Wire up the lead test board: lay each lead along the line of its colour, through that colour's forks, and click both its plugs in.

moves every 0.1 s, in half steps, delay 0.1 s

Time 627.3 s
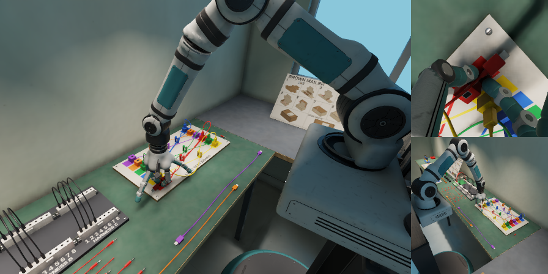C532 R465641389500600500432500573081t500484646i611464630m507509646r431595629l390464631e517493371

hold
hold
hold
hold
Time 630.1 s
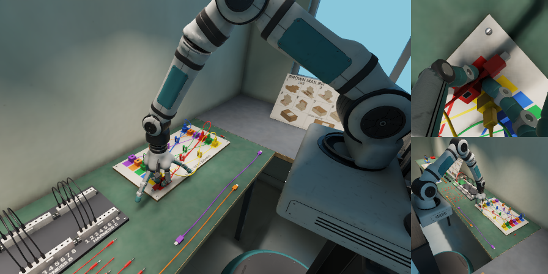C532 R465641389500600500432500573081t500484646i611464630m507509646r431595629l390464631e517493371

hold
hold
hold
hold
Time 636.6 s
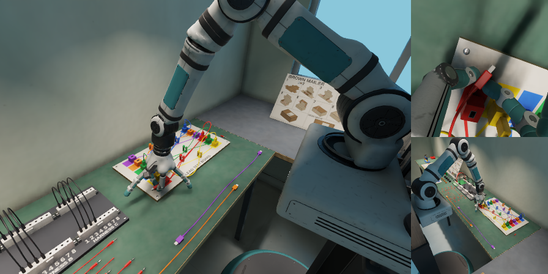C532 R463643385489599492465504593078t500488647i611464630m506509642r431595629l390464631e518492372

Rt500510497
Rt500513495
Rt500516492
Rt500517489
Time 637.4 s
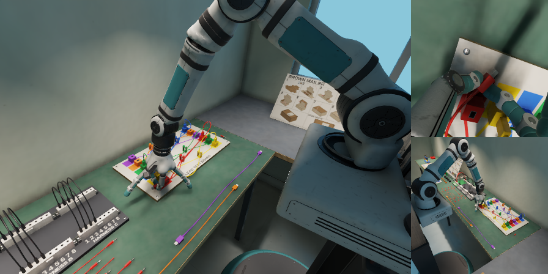C532 R463643385489599492465504593076t500494647i611464630m503514643r431595629l390464631e518492372

R504502498518500500500
R502502496516500500500
R502502498512500499500
R502504500
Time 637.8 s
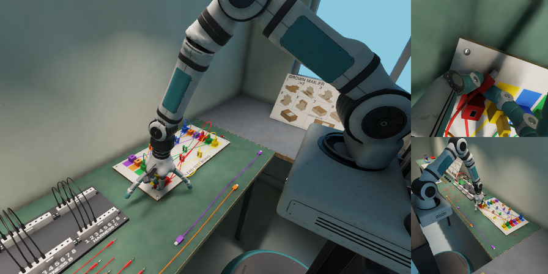C532 R463643385489599501465495593076t500495646i611464630m503514643r431595629l390464631e517491369

Rt500499499
Rt500498499
R502504500t500497499
hold
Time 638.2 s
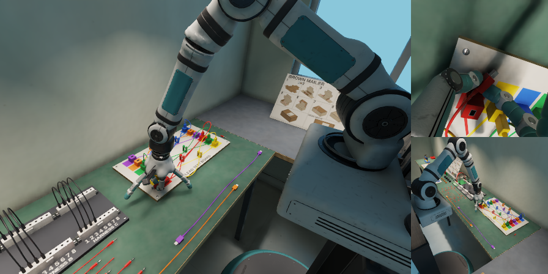C532 R463643385489599504465493593076t500492646i611464630m503513642r431595629l390464631e517491368

Rt500502500
Rt500505500
hold
Rt500507499
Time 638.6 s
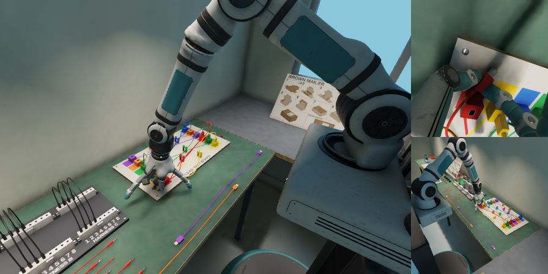C532 R463643385489599504465493593076t500491646i611464630m503511642r431595629l390464631e517491368

Rt500509497
Rt500509496
Rm496487492
Rm496486492
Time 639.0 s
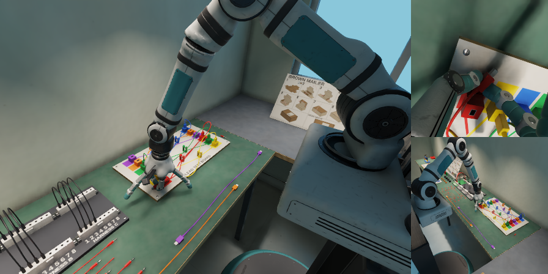C532 R463642384489599504465493593076t500493647i611464630m504513643r431595629l390464631e517491368

R502506502
R502502502
R502500502
R502500502
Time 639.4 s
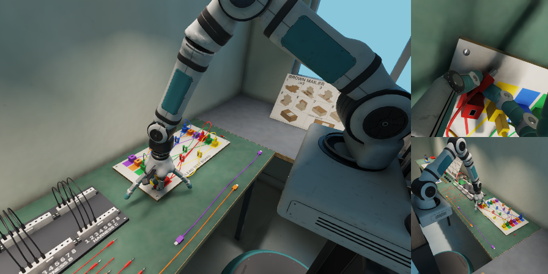C532 R463642384490599504465493593076t500493647i611464630m504513643r431595629l390464631e517491368

R502500502t500509496
hold
hold
Rt500496500m503504500
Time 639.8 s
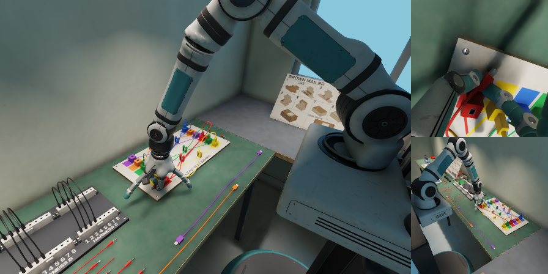C532 R463642385489599504465493593076t500492648i611464630m504513643r431595629l390464631e517491368

Rt500494500
Rt500493500m503504500
Rt500493500m503504500
Rt500493500m503504500
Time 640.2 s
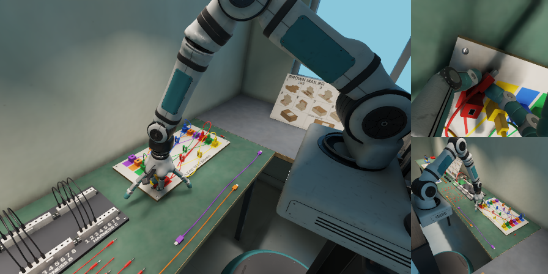C532 R463642385489599504465493593081t500490647i611464630m506516643r431595629l390464631e517491368

Rt500492500m502503499
Rt500489502
Rt500488504
Rt500490505
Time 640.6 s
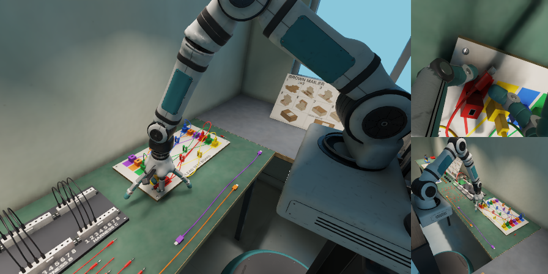C532 R463643385489599504465493593088t500482646i611464630m509519642r431595629l390464631e517491368

R502500500t500499503
Rt500506501
Rt500507501
Rt500507500m500499500
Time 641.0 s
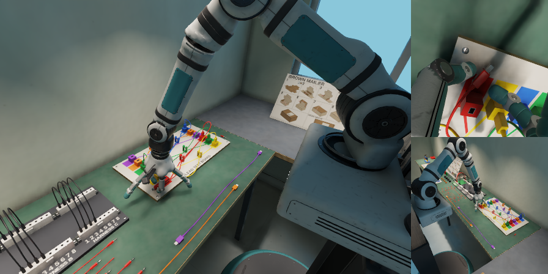C532 R463642385490599504464493593090t500481649i611464630m509520642r431595629l390464631e517490368

Rt500504500
Rt500500499
Rt500494499
Rt500493500
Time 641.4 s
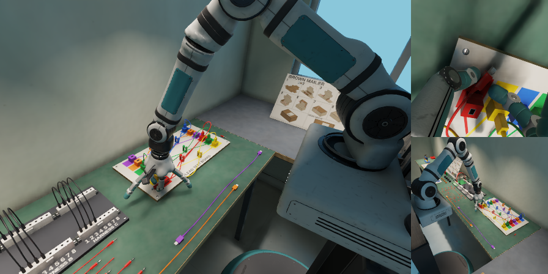C532 R463642385490599503464493593084t500488648i611464630m509519642r431595629l390464631e517491368

Rt500493499
Rt500489501
Rt500489503
Rt500492505
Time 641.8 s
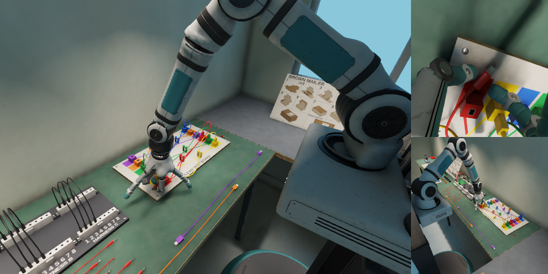C532 R463643385489599504465493593089t500481646i611464630m509519642r431595629l390464631e517491368

Rt500503502
Rt500507501
Rt500507501
Rt500507500
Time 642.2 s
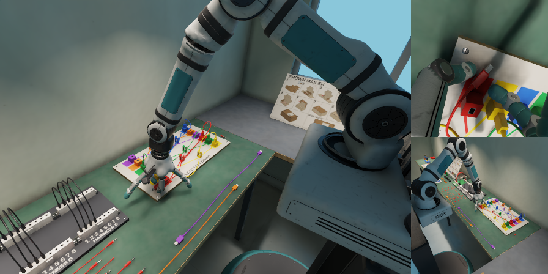C532 R463642385490599503464493593089t500482648i611464630m509519642r431595629l390464631e517491368

Rt500503500
Rt500499500
Rt500493500
Rt500493500
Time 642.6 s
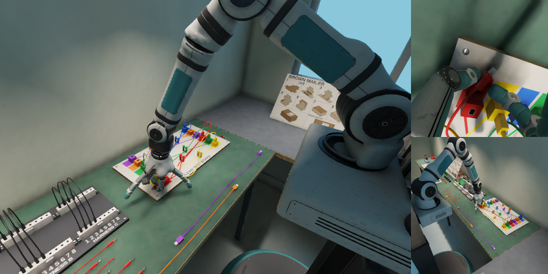C532 R463642385490599503464493593084t500488648i611464630m509519642r431595629l390464631e517491368

Rt500493499
Rt500491501
Rt500490502
Rt500491504
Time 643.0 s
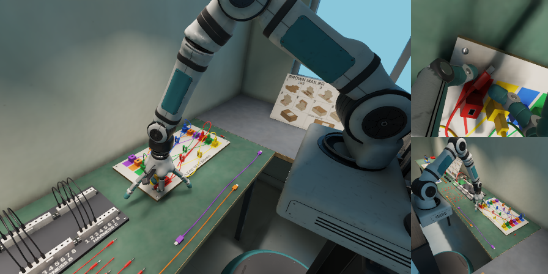C532 R463643385489599504465493593088t500482646i611464630m509519642r431595629l390464631e517491368

Rt500498503
Rt500507501
Rt500507501
Rt500507500
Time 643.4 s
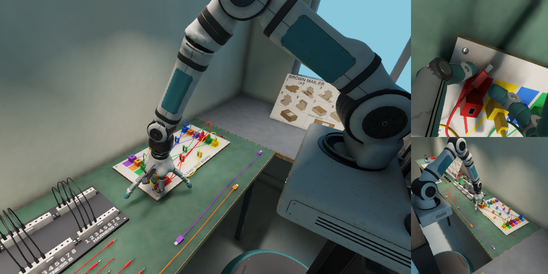C532 R463642385490599504465493593089t500481648i611464630m509519642r431595629l390464631e517491368

Rt500504500
Rt500499501
Rt500494501
Rt500492500
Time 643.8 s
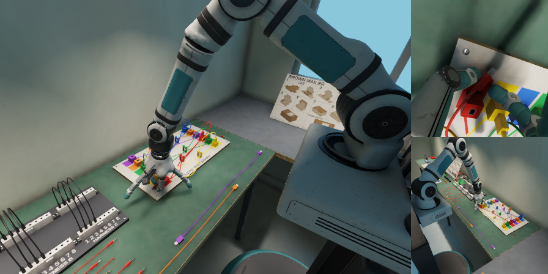C532 R463642385490599503464493593084t500488648i611464630m509519642r431595629l390464631e517491368

hold
Rt500492500
Rt500490502
Rt500490503
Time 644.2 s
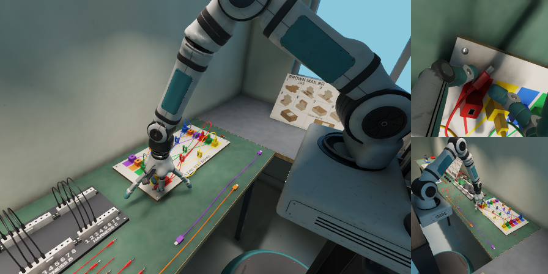C532 R463642385489599504465493593088t500483647i611464630m509519642r431595629l390464631e517491368

Rt500494504
Rt500503502
Rt500507501
Rt500507501
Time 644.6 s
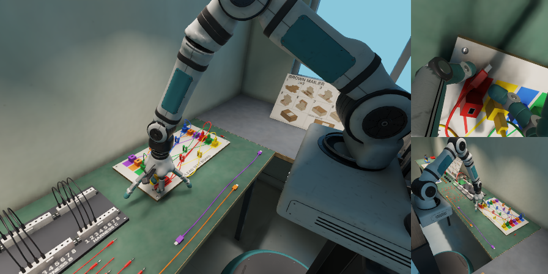C532 R463642385489599504465493593090t500480648i611464630m509519642r431595629l390464631e517491368

Rt500507500
Rt500502500
Rt500497500
Rt500493500
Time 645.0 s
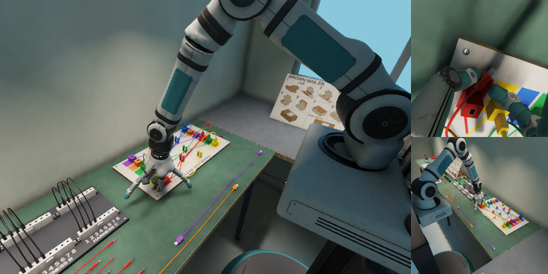C532 R463642385490599503464493593084t500488648i611464630m509519642r431595629l390464631e517491368

Rt500493500
Rt500493499
Rt500490501
Rt500490503
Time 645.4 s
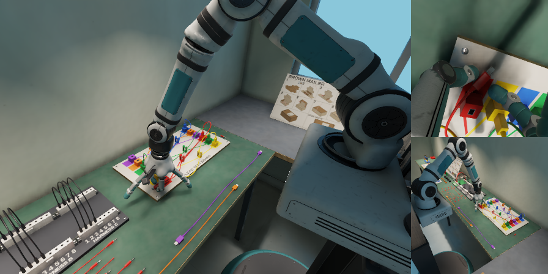C532 R463642385489599504465493593087t500484647i611464630m509519642r431595629l390464631e517491368

Rt500492505
Rt500501503
Rt500507501
Rt500507501
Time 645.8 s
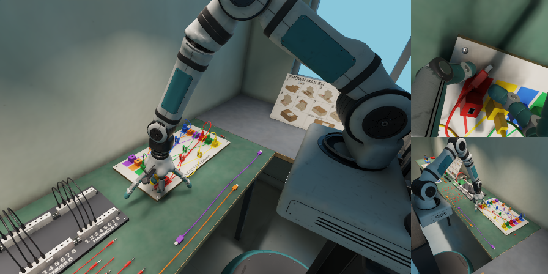C532 R463642385489599504465493593090t500480648i611464630m509519642r431595629l390464631e517491368

Rt500507500
Rt500503500
Rt500497499
Rt500493500
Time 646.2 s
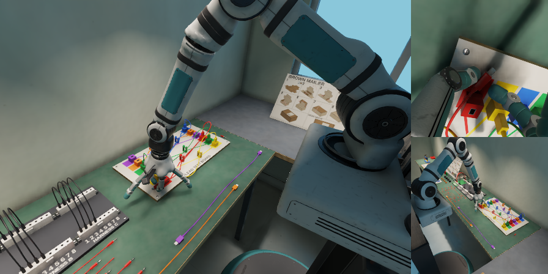C532 R463642384490599503464493593084t500489649i611464630m509519642r431595629l390464631e517491368

Rt500493500
Rt500493499
Rt500490501
Rt500490502
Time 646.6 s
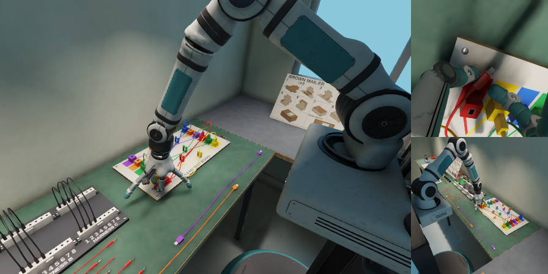C532 R463642385489599504465493593087t500484647i611464630m509519642r431595629l390464631e517491368

Rt500492505
Rt500501503
Rt500507501
Rt500507501
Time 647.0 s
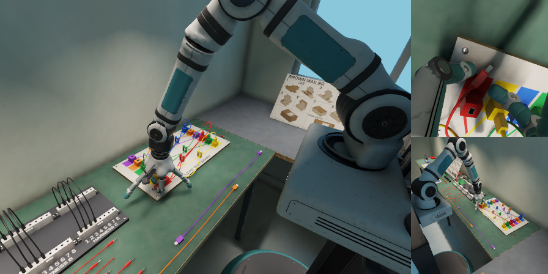C532 R463642385489599504465493593090t500480648i611464630m509519642r431595629l390464631e517491368

Rt500508500
Rt500503500
Rt500498500
Rt500493500
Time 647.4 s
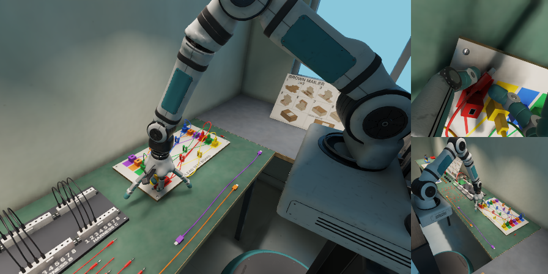C532 R463642385490599503464493593084t500489649i611464630m509519642r431595629l390464631e517491368

R502498502t500493500
R502494500t500493499
R502492500t500492500
Rt500496500m500499502
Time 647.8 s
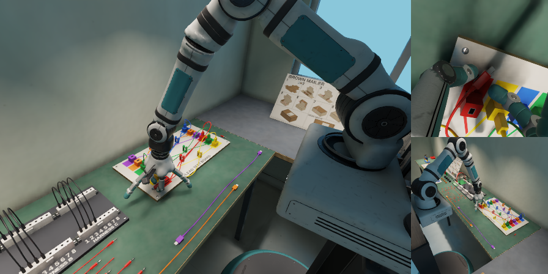C532 R463642385490599504465493593088t500482648i611464630m509519642r431595629l390464631e517490368

Rt500500501m500495501
Rt500503500m499494501
Rt500503499m500495501
hold
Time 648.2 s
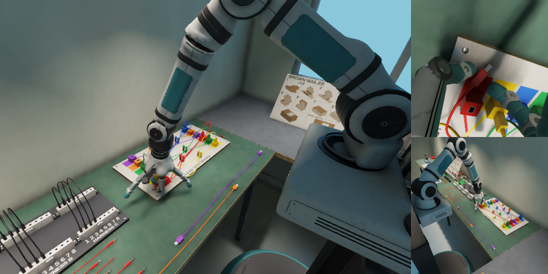C532 R463642385489599504465493593088t500480648i611464630m509515643r431595629l390464631e517490368

Rm501500502
Rm502501502
hold
Rt500492499m503504500
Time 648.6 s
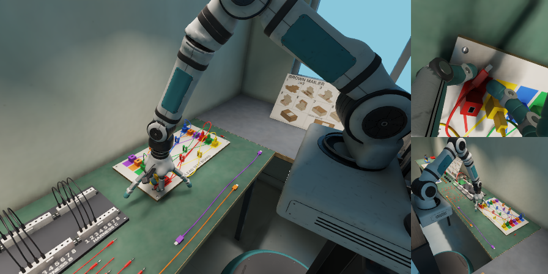C532 R463642385489599504465493593086t500482647i611464630m510514645r431595629l390464631e517490368

Rm503504500
Rt500490500m503504500
Rt500493501m503504500
Rm503504500
